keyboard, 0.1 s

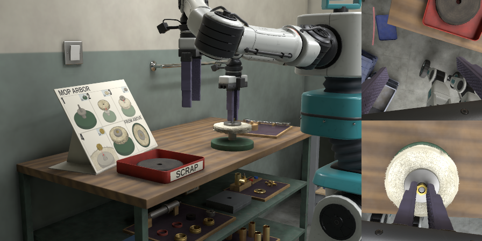R 203 291 1732, 0 100 0, 68 1 73, 18. L 29 153 1216, 0 100 0, 21 0 98, 128. Base. Camera 1227, 0 17 99, 100 1 0

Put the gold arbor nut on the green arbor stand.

R> e11 x18
